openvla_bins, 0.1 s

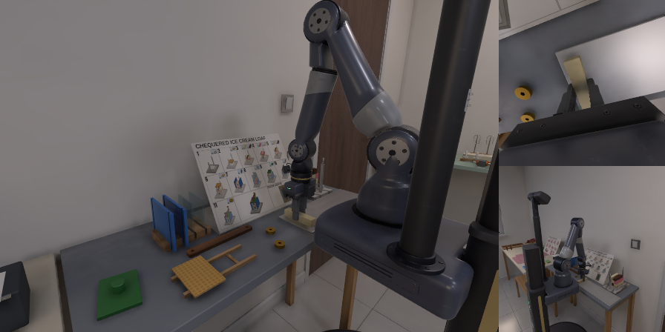R 166 163 785, 1 97 25, 75 -17 64, 24. Base. Camera 385, 0 -97 -25

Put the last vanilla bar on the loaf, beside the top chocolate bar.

131 118 133 128 128 128 51 128 128 128
